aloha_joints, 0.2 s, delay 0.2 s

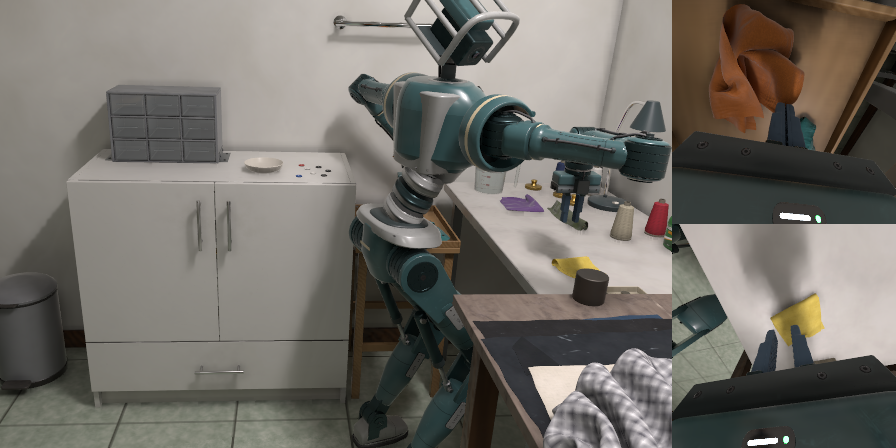R joints 92 65 -98 139 86 -85 1, 304 -220 891, 1 -1 -100, 95 -30 1, 20. L joints 71 95 -118 102 -100 43 -101, 244 519 689, 1 0 -100, 93 -37 1, 1. Torso joints 347. Base. Camera -842 -1400 1416, 36 87 -35, 93 -37 4
[1.244, 1.662, -2.067, 1.781, -1.747, 0.753, -1.763, 0.01, 1.613, 1.130, -1.713, 2.418, 1.496, -1.491, 0.021, 0.19, 0.347, 0.000, 0.000, 0.000]

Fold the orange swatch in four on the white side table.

[1.281, 1.810, -1.921, 1.920, -1.735, 0.945, -1.799, 0.00, 1.612, 1.130, -1.714, 2.418, 1.495, -1.491, 0.021, 0.19, 0.347, 0.000, 0.000, 0.000]
